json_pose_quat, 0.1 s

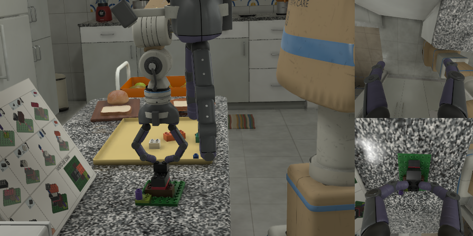R 374 -136 74, 1 -1 -100, -98 22 -1, 19, tips 0 -19 130, 0 17 130. L 333 425 323, 0 0 -100, 0 -100 0, 126, tips 0 75 146, 0 -74 147. Base. Camera 383 944 473, -5 -96 -26, -100 6 -4
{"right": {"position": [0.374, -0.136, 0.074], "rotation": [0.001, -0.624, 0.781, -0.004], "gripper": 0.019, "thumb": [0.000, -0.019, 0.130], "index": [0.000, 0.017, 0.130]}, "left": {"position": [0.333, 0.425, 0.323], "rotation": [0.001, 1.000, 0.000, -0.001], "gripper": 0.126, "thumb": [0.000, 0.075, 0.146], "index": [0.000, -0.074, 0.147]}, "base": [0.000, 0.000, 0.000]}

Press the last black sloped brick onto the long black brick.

{"right": {"position": [0.374, -0.136, 0.064], "rotation": [0.000, -0.624, 0.781, -0.003], "gripper": 0.004, "thumb": [0.000, -0.009, 0.125], "index": [0.000, 0.001, 0.122]}, "left": {"position": [0.334, 0.426, 0.323]}}
